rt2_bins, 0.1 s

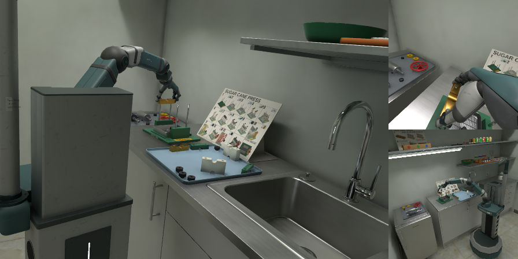R 414 -667 1090, 44 -5 -90, -9 -100 1, 86, tips 14 -2 125, 20 98 125, 4 99 126. Base. Camera -887 356 1371, 70 -67 -25, -67 -74 12

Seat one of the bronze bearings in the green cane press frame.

0 128 128 122 128 128 128 67 128 128 128 128 128 128 128 128 128 128 128 128
